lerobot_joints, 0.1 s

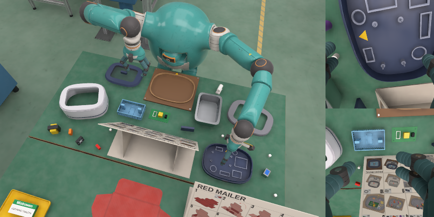R joints 156 58 -88 86 -53 105 154, 466 -95 322, 0 0 -100, 0 100 0, 54, tips 0 -42 146, 12 30 147, -12 30 147. L joints 129 72 -106 63 -66 83 1, 627 383 84, -1 -1 -100, 97 -23 -1, 117, tips 0 68 145, 12 -66 147, -12 -66 147. Torso joints 352. Base. Camera 1079 186 1100, -50 -13 -86, -26 97 0
{"right_j1.pos": 156.4, "right_j2.pos": 58.1, "right_j3.pos": -87.7, "right_j4.pos": 85.9, "right_j5.pos": -53.1, "right_j6.pos": 104.5, "right_j7.pos": 154.2, "right_grip.pos": 43, "right_thumb_x.pos": 0.0, "right_thumb_y.pos": -41.8, "right_thumb_z.pos": 145.8, "right_index_x.pos": 11.5, "right_index_y.pos": 29.7, "right_index_z.pos": 146.9, "right_middle_x.pos": -11.5, "right_middle_y.pos": 29.7, "right_middle_z.pos": 146.9, "left_j1.pos": 129.3, "left_j2.pos": 71.8, "left_j3.pos": -106.2, "left_j4.pos": 62.8, "left_j5.pos": -65.6, "left_j6.pos": 83.3, "left_j7.pos": 0.5, "left_grip.pos": 93, "left_thumb_x.pos": 0.0, "left_thumb_y.pos": 67.8, "left_thumb_z.pos": 145.4, "left_index_x.pos": 11.5, "left_index_y.pos": -66.5, "left_index_z.pos": 146.7, "left_middle_x.pos": -11.5, "left_middle_y.pos": -66.5, "left_middle_z.pos": 146.7, "t1.pos": 352.0, "forward.pos": 0.0, "left.pos": 0.0, "turn_left.pos": 0.0}

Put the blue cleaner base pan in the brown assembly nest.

{"right_j1.pos": 156.4, "right_j2.pos": 58.2, "right_j3.pos": -87.7, "right_j4.pos": 85.9, "right_j5.pos": -53.0, "right_j6.pos": 104.5, "right_j7.pos": 154.2, "right_grip.pos": 30, "right_thumb_x.pos": 0.0, "right_thumb_y.pos": -29.8, "right_thumb_z.pos": 145.9, "right_index_x.pos": 11.5, "right_index_y.pos": 23.0, "right_index_z.pos": 146.9, "right_middle_x.pos": -11.5, "right_middle_y.pos": 23.0, "right_middle_z.pos": 146.9, "left_j1.pos": 125.0, "left_j2.pos": 65.9, "left_j3.pos": -106.3, "left_j4.pos": 50.9, "left_j5.pos": -64.3, "left_j6.pos": 82.3, "left_j7.pos": 4.3, "left_grip.pos": 93, "left_thumb_x.pos": 0.0, "left_thumb_y.pos": 67.7, "left_thumb_z.pos": 145.5, "left_index_x.pos": 11.5, "left_index_y.pos": -66.6, "left_index_z.pos": 146.9, "left_middle_x.pos": -11.5, "left_middle_y.pos": -66.6, "left_middle_z.pos": 146.9, "t1.pos": 352.1, "forward.pos": -0.3, "left.pos": -0.2, "turn_left.pos": 0.0}
